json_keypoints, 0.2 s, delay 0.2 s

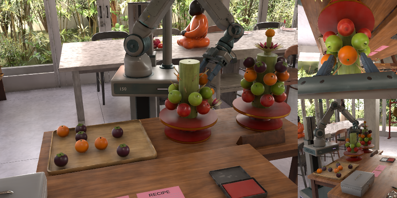R 353 312 243, 42 -57 -71, 80 60 -1, 67. Base. Camera 1507 183 590, -93 -8 -37, -8 100 -2
{"arm": {"points": [302.9, 380.0, 327.9, 318.6, 286.0, 243.1, 388.1, 338.2, 242.6]}, "base": [0.0, 0.0, 0.000]}

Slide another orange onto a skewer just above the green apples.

{"arm": {"points": [308.3, 363.7, 414.1, 316.6, 279.4, 318.6, 389.9, 325.8, 323.6]}}
